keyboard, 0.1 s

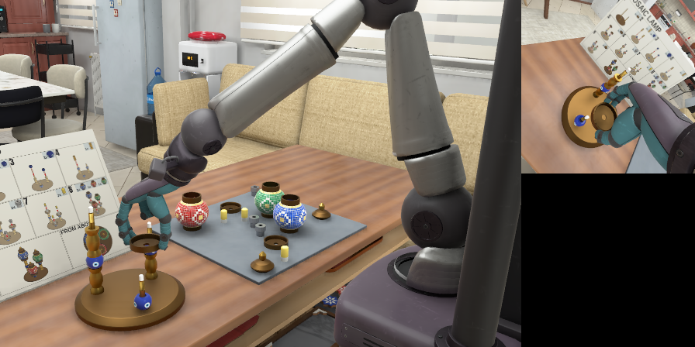R -196 415 863, 1 100 0, -93 1 37, 53, tips 15 13 124, 24 81 126, 6 81 125, -10 42 56, -22 42 51. Base. Camera 566, 1 31 95, 100 -2 0

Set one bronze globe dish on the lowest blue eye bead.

> d1 f8 x15
